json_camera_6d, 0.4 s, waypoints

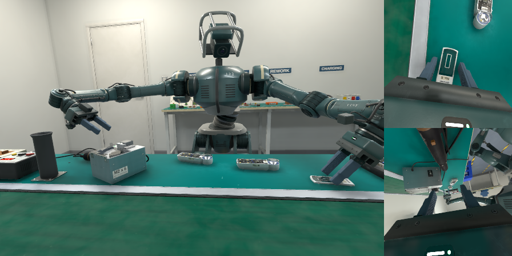R -345 3 750, 82 57 -4, 18 -19 96, 58. L 376 125 526, -52 80 31, 26 -20 94, 52. Base. Camera 1019, -4 -98 -19
{"right": {"position": [-0.345, 0.003, 0.750], "rotation": [-0.538, 0.802, 0.260, 0.180, -0.192, 0.965], "gripper": 0.058}, "left": {"position": [0.376, 0.125, 0.526], "rotation": [-0.813, -0.572, 0.106, 0.263, -0.197, 0.945], "gripper": 0.052}, "base": [0.000, 0.000, 0.000]}

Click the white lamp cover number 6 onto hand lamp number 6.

{"right": {"position": [-0.345, 0.003, 0.750], "rotation": [-0.538, 0.802, 0.260, 0.180, -0.192, 0.965], "gripper": 0.058}, "left": {"position": [0.377, 0.131, 0.528], "rotation": [-0.813, -0.573, 0.106, 0.262, -0.197, 0.945], "gripper": 0.052}, "base": [0.000, 0.000, 0.000]}
